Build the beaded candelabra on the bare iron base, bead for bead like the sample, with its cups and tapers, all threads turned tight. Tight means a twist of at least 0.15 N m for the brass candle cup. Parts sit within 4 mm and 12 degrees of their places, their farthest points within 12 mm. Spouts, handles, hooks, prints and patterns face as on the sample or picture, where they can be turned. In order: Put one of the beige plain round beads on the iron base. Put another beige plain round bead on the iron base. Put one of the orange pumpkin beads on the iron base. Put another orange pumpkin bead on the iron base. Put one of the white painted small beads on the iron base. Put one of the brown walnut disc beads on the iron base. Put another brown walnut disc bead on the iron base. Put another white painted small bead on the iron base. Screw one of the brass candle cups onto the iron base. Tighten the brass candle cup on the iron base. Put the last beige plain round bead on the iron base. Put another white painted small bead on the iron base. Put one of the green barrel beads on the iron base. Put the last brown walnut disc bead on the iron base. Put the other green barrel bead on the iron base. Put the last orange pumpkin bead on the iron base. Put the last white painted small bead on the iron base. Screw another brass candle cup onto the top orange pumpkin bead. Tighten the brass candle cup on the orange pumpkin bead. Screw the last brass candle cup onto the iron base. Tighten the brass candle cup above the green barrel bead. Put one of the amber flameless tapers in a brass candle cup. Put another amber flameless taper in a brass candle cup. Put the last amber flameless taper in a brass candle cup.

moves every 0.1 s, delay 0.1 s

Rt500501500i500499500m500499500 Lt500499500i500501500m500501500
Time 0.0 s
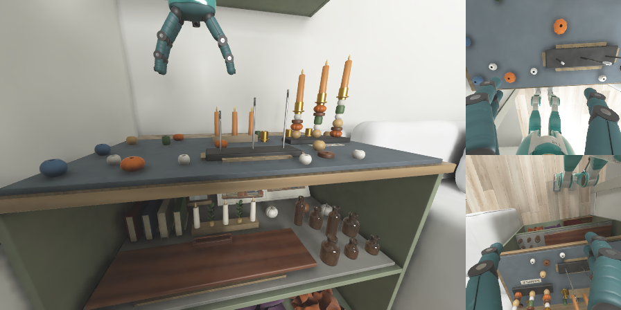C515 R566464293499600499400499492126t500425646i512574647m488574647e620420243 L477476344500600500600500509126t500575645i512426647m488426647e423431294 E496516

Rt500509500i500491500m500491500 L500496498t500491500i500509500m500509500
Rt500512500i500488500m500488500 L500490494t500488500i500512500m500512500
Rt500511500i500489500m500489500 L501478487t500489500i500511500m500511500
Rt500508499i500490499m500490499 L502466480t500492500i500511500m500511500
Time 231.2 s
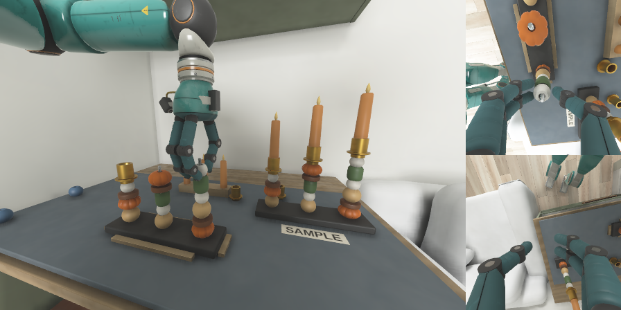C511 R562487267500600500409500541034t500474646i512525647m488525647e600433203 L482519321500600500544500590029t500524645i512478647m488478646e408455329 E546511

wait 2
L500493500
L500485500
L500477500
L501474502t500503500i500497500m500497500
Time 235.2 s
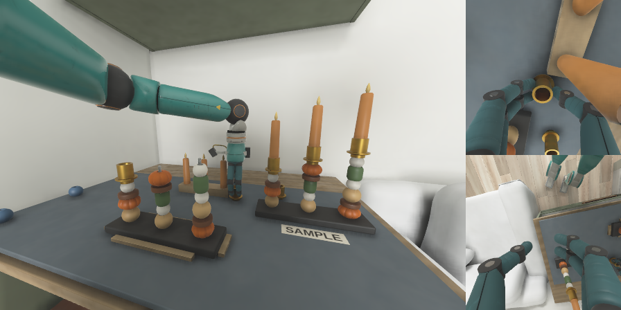C511 R562487267500600500409500541034t500474646i512525647m488525647e600433203 L498549368500600500510500599024t500521645i512480647m488480647e430480340 E546511

hold
Lt500483493i500516494m500514495
hold
Lt500482493
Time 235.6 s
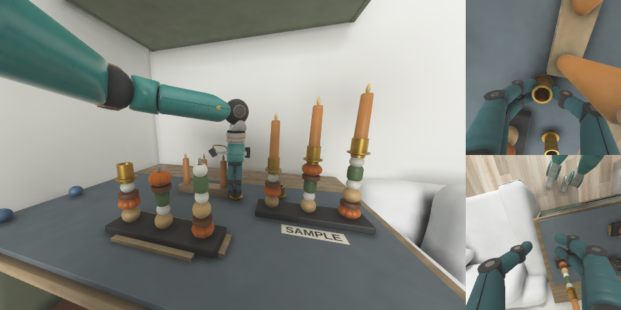C511 R562487267500600500409500541034t500474646i512525647m488525647e600433203 L498549368500600500510500599021t500519644i512481646m488482646e430480340 E546511

hold
hold
L500493500
L500484500
L500471500
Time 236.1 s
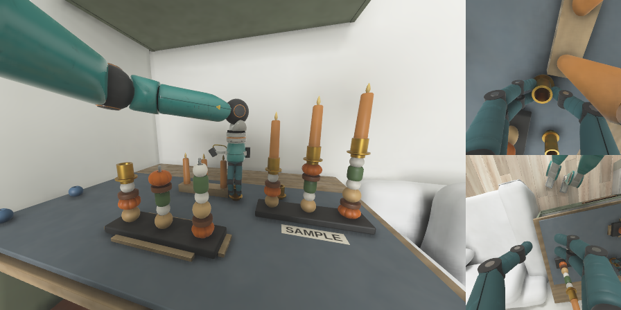C511 R562487267500600499409500541034t500474646i512525647m488525647e600433203 L498547368500600500510500599020t500519644i512481646m488482646e429478340 E546511

L500460499
L497457498500498500500
L494460494500495501500
L484465485500486501500
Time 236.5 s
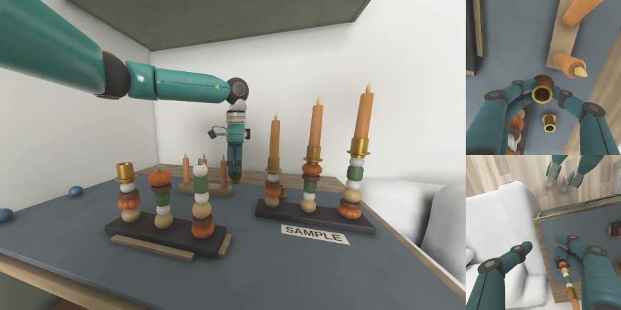C511 R562487267500600500409500541034t500474646i512525647m488525647e600433203 L498531367500600501508499600020t500519644i512481646m488482646e427471339 E546511

L474469475499478500500
L468473469499472500500
L466475467499470500500
L465476467500469500500
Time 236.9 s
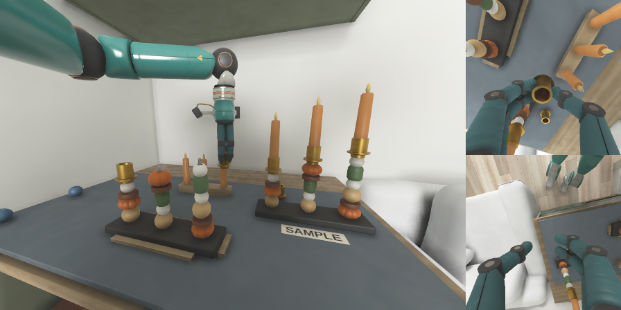C511 R562487267500600499409500541034t500474646i512525647m488525647e600433203 L487518356500600501474499597020t500519644i512481646m488482646e413460333 E546511

L465476467499469500500
L465476466499469501500
L466476466499469501500
L468478469499471500500
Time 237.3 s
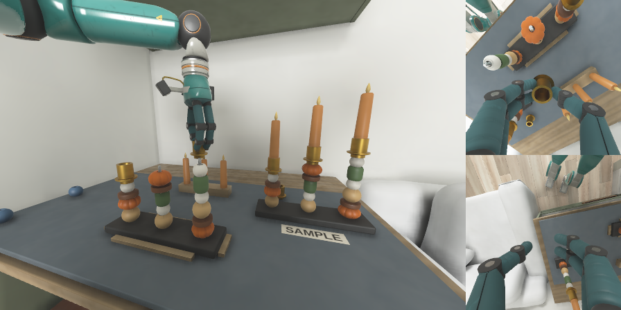C511 R562487267500600499409500541034t500474646i512525647m488525647e600433203 L472507341499600501434499575020t500519644i512481646m488482646e399445319 E546511

L471480472499474500500e475472460
L479485479499481500500e482483470
L487491488499488500500
L494496495
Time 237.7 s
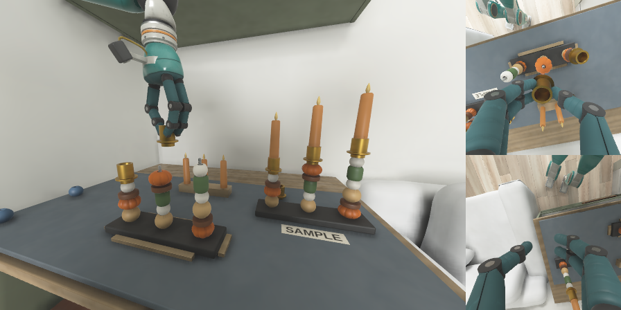C511 R562487267500600500409500541034t500474646i512525647m488525647e600433203 L462500330500600500413500549020t500519644i512481646m488482646e391436305 E546511

hold
L500499500500500500500
hold
L500500500
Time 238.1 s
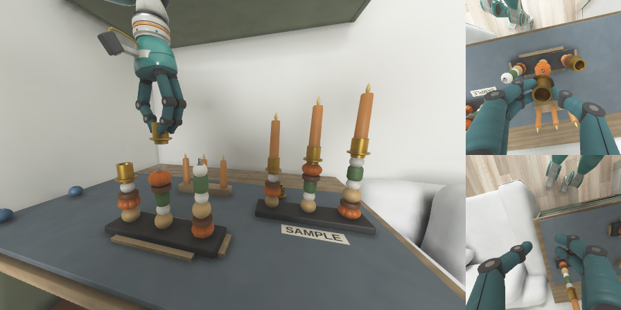C511 R562487267500600499409500541034t500474646i512525647m488525647e600433203 L461499329500600500412500547020t500519644i512481646m488482646e390435304 E546511

L499504499
L499509497
L498515495
L497519494
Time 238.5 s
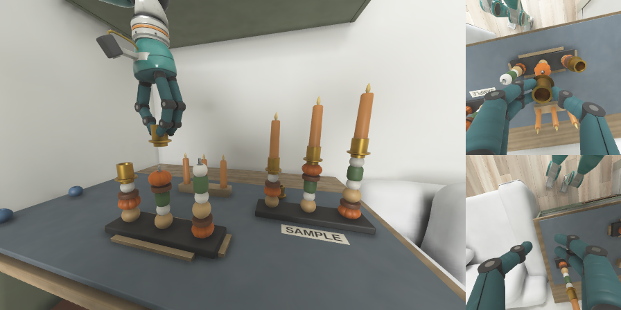C511 R562487267500600499409500541034t500474646i512525647m488525647e600433203 L460502329500600500412500547020t500519644i512481646m488482646e390435304 E546511

L498517496
L500512498
L500507499
L500502500
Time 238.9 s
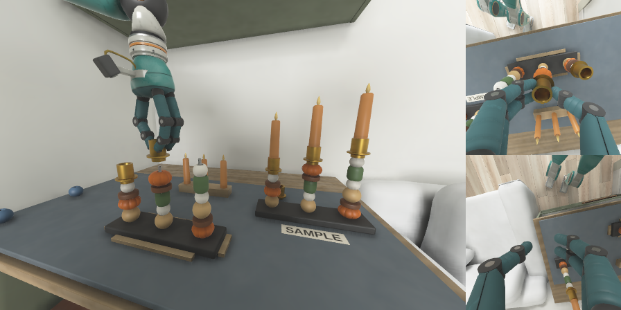C511 R562487267500600500409500541034t500474646i512525647m488525647e600433203 L460509327500600500412500547020t500519644i512481646m488482646e391435304 E546511

hold
hold
L500500500
L500503500
L500505500
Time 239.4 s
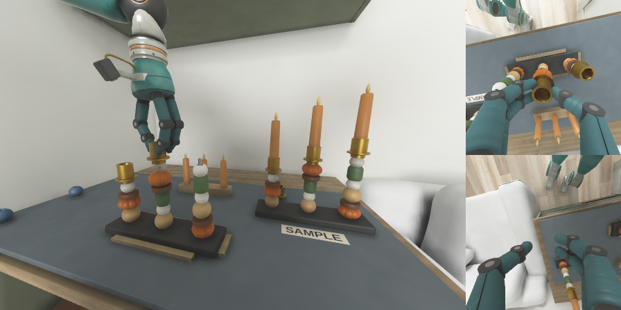C511 R562487267500600500409500541034t500474646i512525647m488525647e600433203 L460509327500600500412500547020t500519644i512481646m488482646e391435304 E546511

L500506500
L500506500
L500504500
L500502500
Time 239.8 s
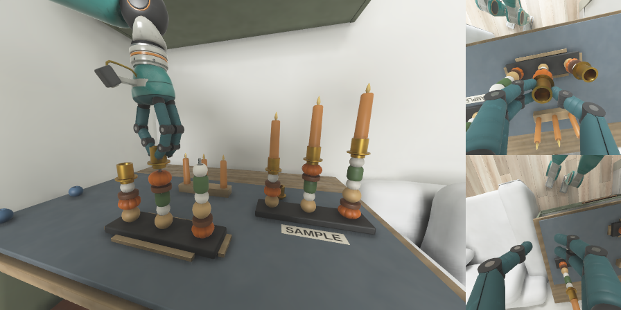C511 R562487267500600500409500541034t500474646i512525647m488525647e600433203 L460512327500600500412500547020t500519644i512481646m488482646e391435305 E546511

hold
hold
hold
L500499500500508500500t500474487i500523490m500520492
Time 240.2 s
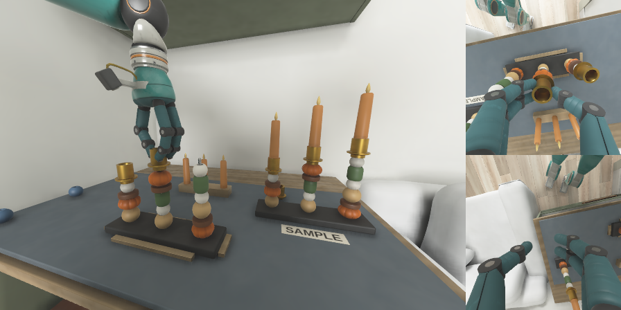C511 R562487267500600500409500541034t500474646i512525647m488525647e600433203 L460512327500600500412500547020t500519644i512481646m488482646e391435305 E546511

L500500500500522500500t500471485i500526488m500523491
L500501500500534500500t500470484m500523490
L501501501500541500500i500526488
L501500501500544500500m500523490
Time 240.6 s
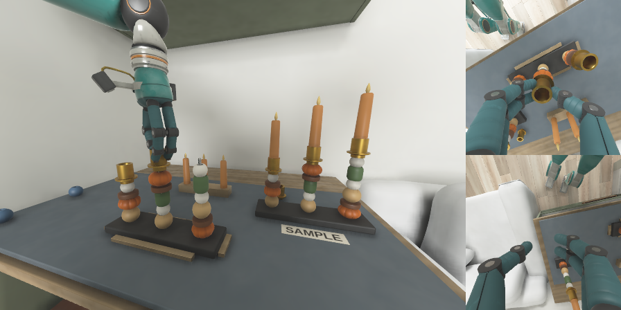C511 R562487267500600499409500541034t500474646i512525647m488525647e600433203 L460512327500600500441500580020t500519644i512482646m488482646e391436305 E546511

L501500501500545500500
L501501500500545500500
L501501500500545500500
L501501500500546500500
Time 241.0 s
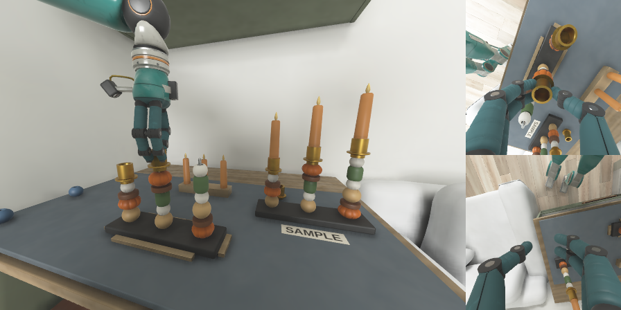C511 R562487267500600500409500541034t500474646i512525647m488525647e600433203 L460513327499600500503500600019t500519644i512482646m488482646e391436306 E546511

L501501500500546499500
L501501500500545499500
L501500500500545500500
L501500500500545500500
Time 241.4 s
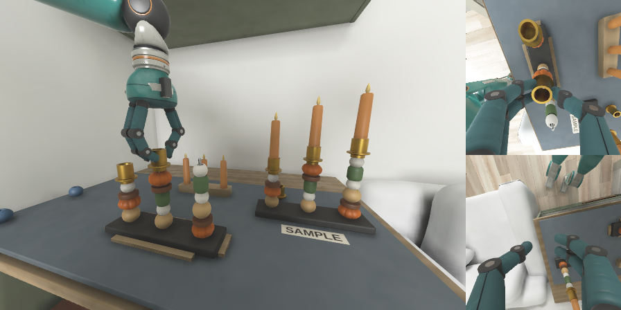C511 R562487267500600500409500541034t500474646i512525647m488525647e600433203 L460513327499600500565501576019t500518644i512482646m488482646e391437307 E546511

L501500500500546499500
L500500500501546499500
L500501500501545499500
L500500500500545499500
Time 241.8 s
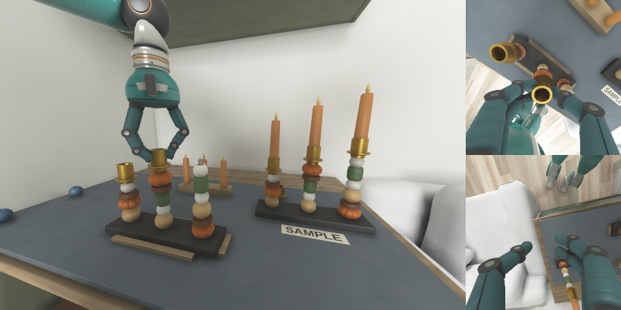C511 R562487267500600500409500541034t500474646i512525647m488525647e600433203 L460513327500600501598500519019t500518644i512482646m488482646e391437307 E546511

L500500500500545500500
L500501500500545500500
L500501500500546499500
L500500500499546499500
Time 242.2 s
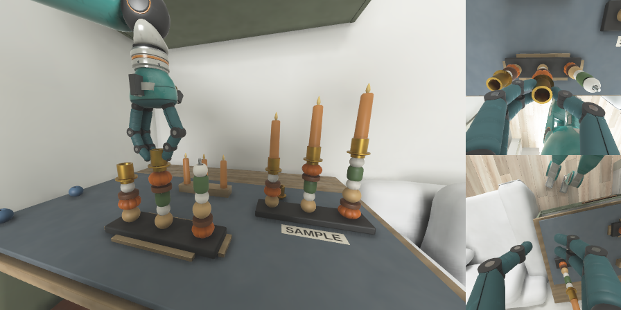C511 R562487267500600500409500541034t500474646i512525647m488525647e600433203 L460513326500600500588500453019t500518644i512482646m488482646e390438306 E546511

L500500500500545500500
L500501500500545500500
L500500500500546499500
L500500501499546499500
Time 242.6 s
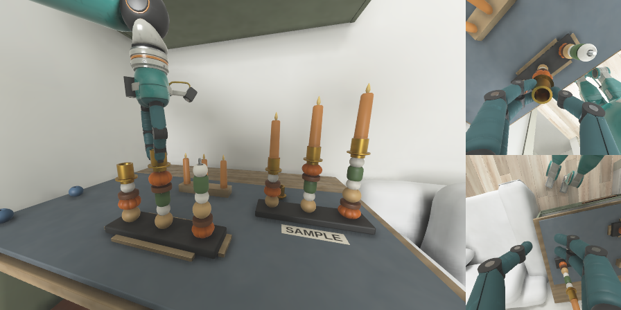C511 R562487267500600500409500541034t500474646i512525647m488525647e600433203 L460513326500600501540501408019t500519644i512482646m488482646e390438306 E546511

L500501501499545500500
L500501500500545500500
L500500501500546499500
L500500501499546499500
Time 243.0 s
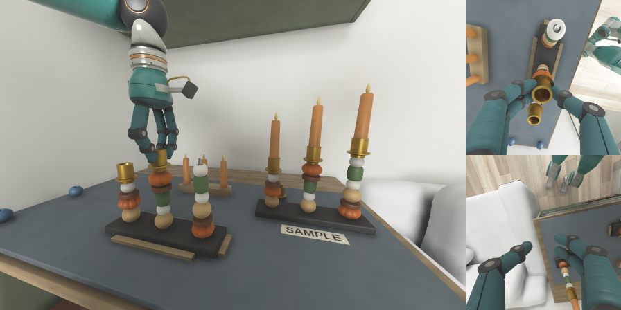C511 R562487267500600500409500541034t500474646i512525647m488525647e600433203 L460513326500600500474500403019t500519644i512482646m488483646e390438306 E546511

L500501501499545500500
L500501501500545500500
L500500501500543500500
L500500501500538500500
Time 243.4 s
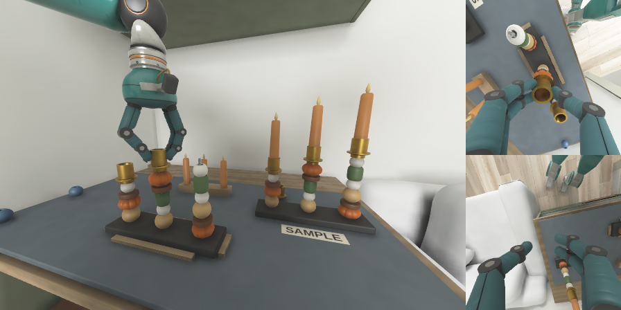C511 R562487267500600500409500541034t500474646i512525647m488525647e600433203 L460513327500600500420500439019t500519644i512482646m488483646e389438306 E546511

L501501500499525500500
L501501500499511500500
hold
hold
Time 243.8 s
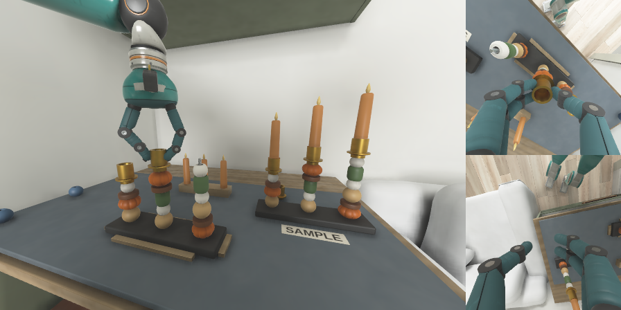C511 R562487267500600500409500541034t500474646i512525647m488525647e600433203 L460513327500600500409500460019t500519644i512482646m488483646e390439306 E546511

L500500500500500500500
hold
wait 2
L500500500500500500500
hold
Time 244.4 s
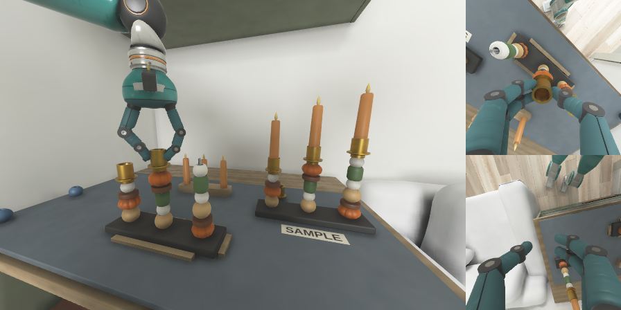C511 R562487267500600500409500541034t500474646i512525647m488525647e600433203 L459513327501600500408501460019t500519644i512482646m488483646e389438306 E546511

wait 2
Lt500475487i500523490m500520492
Lt500489496i500510497m500508498
L501501500500499501500t500501500i500499500m500499500
Lt500502500i500498500m500498500
Lt500502500i500497500m500497500
Lt500502500i500497500m500497500
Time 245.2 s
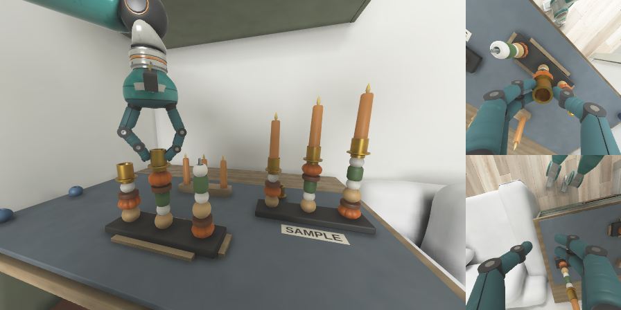C511 R562487267500600500409500541034t500474646i512525647m488525647e600433203 L460513327500600500409500459025t500522644i512480646m488480646e390439306 E546511

L500501500
hold
L500500500500499500500i500498500m500498500
L500500500500489500500t500501500m500498500
L500500500500475500500t500502500i500498500m500498500
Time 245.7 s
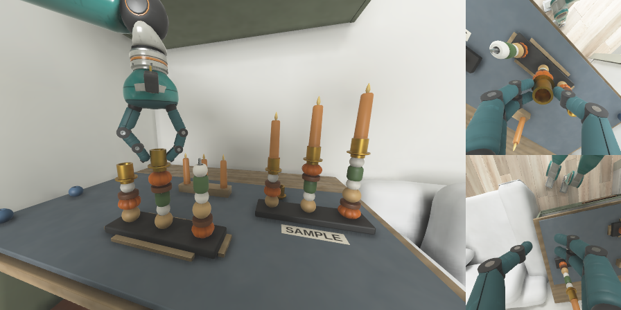C511 R562487267500600500409500541034t500474646i512525647m488525647e600433203 L460513327500600500412500453029t500523645i512477646m488477646e390439306 E546511

L500500500500461500500t500502501m500498500
L500500499500452501500
L501500499499448501500
L501500500499446500500
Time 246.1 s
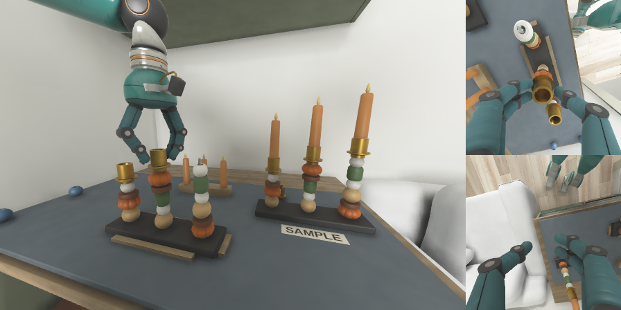C511 R562487267500600500409500541034t500474646i512525647m488525647e600433203 L460513326499600499459499409033t500525645i512476646m488476646e390437306 E546511

L501500500500446500500e500499499
L500500500500446501500
L501500500500447501500
L501500501500447500500
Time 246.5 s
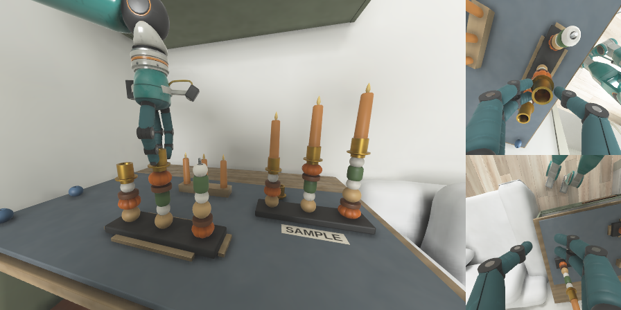C511 R562487267500600499409500541034t500474646i512525647m488525647e600433203 L460513326500600499536499407033t500525645i512475646m488475646e391437306 E546511

L501500500500446500500
L500500500500446501500e501499500
L500500500500447501500
L501500501500447500500
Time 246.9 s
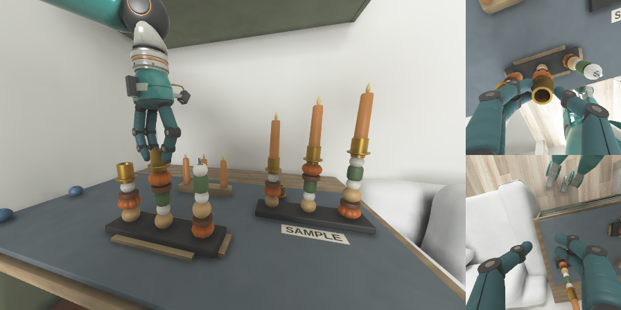C511 R562487267500600500409500541034t500474646i512525647m488525647e600433203 L460513327500600499592499460033t500525645i512475646m488475646e391435306 E546511

L500500501500446500500
L500500501500446501500
L500500501500447501500
L500500501500447500500e501498499
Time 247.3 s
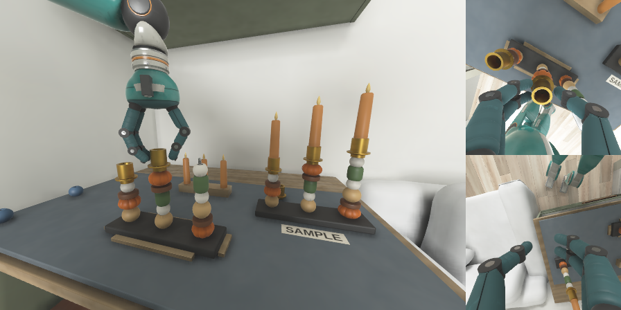C511 R562487267500600500409500541034t500474646i512525647m488525647e600433203 L460513327500600500593500538033t500525645i512475646m488475646e392433305 E546511

L500500500500446500500
L499500500499446501500
L499501500499447501500
L499500501500447501500
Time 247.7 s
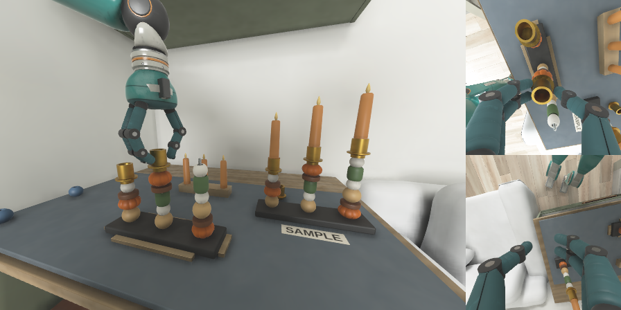C511 R562487267500600499409500541034t500474646i512525647m488525647e600433203 L460513327500600499538500592033t500525645i512475646m488475646e393431304 E546511

L499500500500446500500
L499500500500446500500e502495497
L500500500500447501500
L500500500500447501500
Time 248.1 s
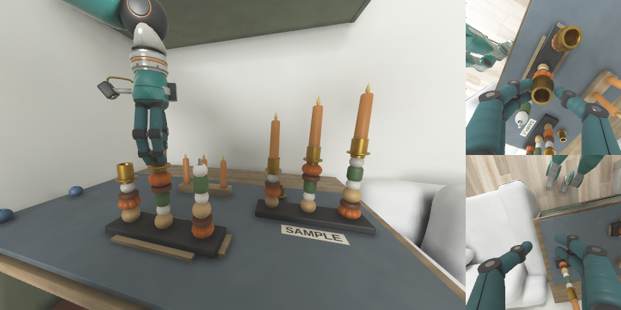C511 R562487267500600500409500541034t500474646i512525647m488525647e600433203 L460513327500600500461500592033t500525645i512475646m488475646e394429303 E546511

L499500500500447500500
L499500499500447500500t500497500i500502500m500502500
L500500499500452500500t500495500i500504500m500504500
L500500500500461501500t500495500i500504500e503495498
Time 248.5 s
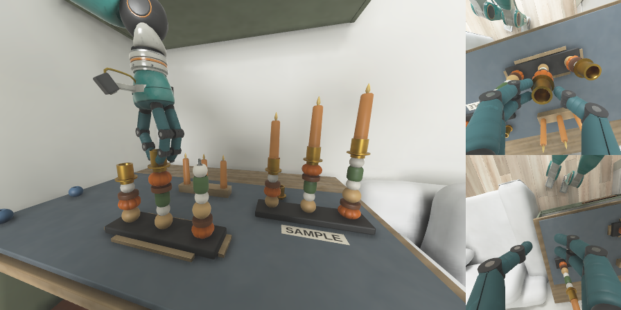C511 R562487267500600499409500541034t500474646i512525647m488525647e600433203 L460513327500600500408500540029t500523645i512477646m488477646e397424301 E546511

L500500500499476500500t500495500i500504500m500504500
Lt500499500i500504500m500504500
L500500500500510500500i500499500m500504500
L500500500501526500500t500501499i500499500m500504500
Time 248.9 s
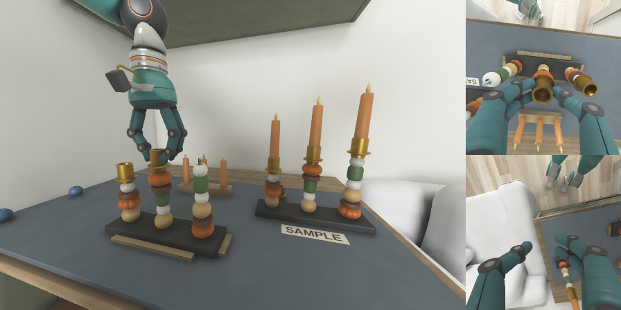C511 R562487267500600500409500541034t500474646i512525647m488525647e600433203 L460513327500600500403500525024t500522646i512479647m488481646e397424301 E546511

L500500500500539500500t500489496i500507498m500505498
L500500500500548500500t500478491i500517495m500513495
L500500500500553499500t500472487i500522491m500520491
L500500500500554499500
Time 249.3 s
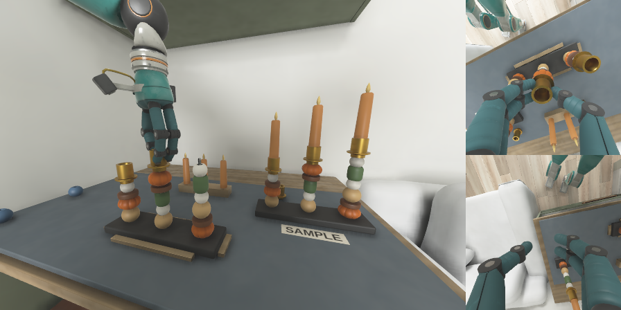C511 R562487267500600499409500541034t500474646i512525647m488525647e600433203 L460513327501600500440500580020t500518645i512480646m488482646e395427302 E546511

L500500499500554500500t500475488
L500500499500554500500t500473486i500524490m500522491
L500500499500554500500t500470483i500526489m500524489e495509504
L500499500500553499500
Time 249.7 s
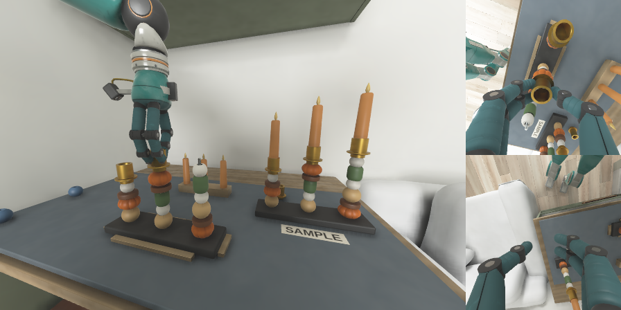C511 R562487267500600500409500541034t500474646i512525647m488525647e600433203 L460513327501600500515500599019t500518645i512480646m488483646e393431304 E546511

L499499500500553499500t500470484
L499499500501554499500
L499499500501554500500
L499499500501554500500
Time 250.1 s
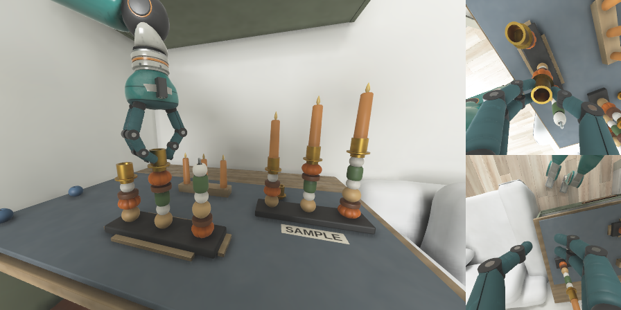C511 R562487267500600500409500541034t500474646i512525647m488525647e600433203 L461513327501600499581500559019t500518644i512480646m488483646e392433305 E546511

L499499501500554499500
L499499501500553499500
L499499501501553499500e497506502
L499499501501554499500
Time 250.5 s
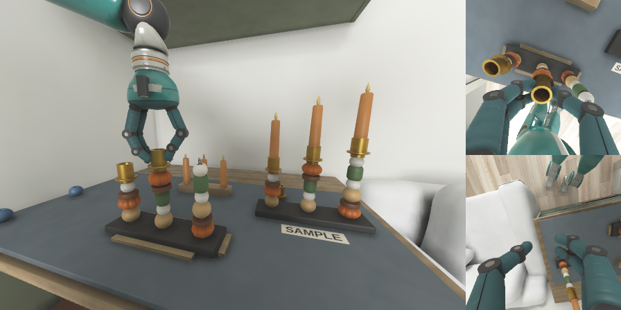C511 R562487267500600500409500541034t500474646i512525647m488525647e600433203 L460513326500600499599500483019t500518644i512480646m488483646e391435306 E546511

L500499501500554499500
L500499502500553499500
L500499502500554499500
L500499502501554499500
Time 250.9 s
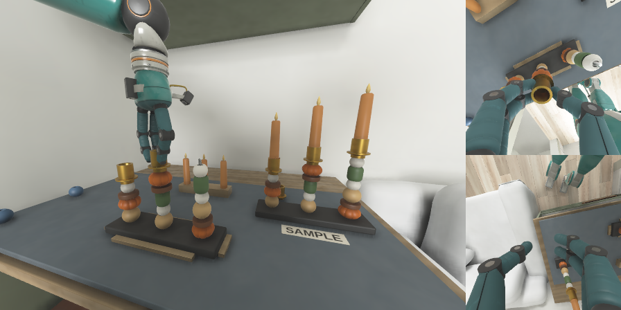C511 R562487267500600500409500541034t500474646i512525647m488525647e600433203 L460514326500600499557499418019t500518644i512480646m488483646e391436306 E546511

L500499502500554499500
L501499502500553499500
L501499501500553499500e498505501
L501499501500554499500
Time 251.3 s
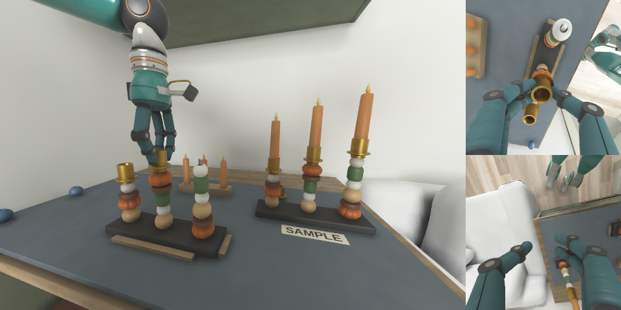C511 R562487267500600500409500541034t500474646i512525647m488525647e600433203 L459513326499600500482499402019t500518644i512480646m488483646e390437306 E546511

L501499501499554499500
L502499501499553499500
L502499501500547499500
L502499500500540499500
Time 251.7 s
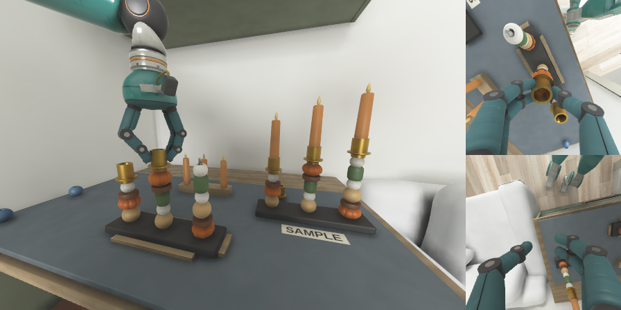C511 R562487267500600500409500541034t500474646i512525647m488525647e600433203 L459513327500600500419499441019t500518645i512480646m488483646e390438306 E546511

L502499500500525500500
hold
hold
L500500500500500500500
